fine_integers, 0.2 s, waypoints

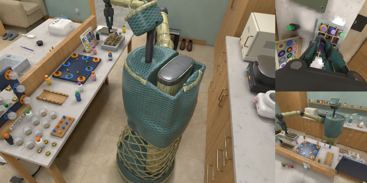R 830 -457 187, 0 0 -100, -93 -38 0, 17. Base. Camera -458 755 1015, 43 -57 -70, -78 -63 2
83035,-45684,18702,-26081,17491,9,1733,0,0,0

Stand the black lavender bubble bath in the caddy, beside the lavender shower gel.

83060,-45798,17696,-25961,17411,564,1174,-1,1,-3
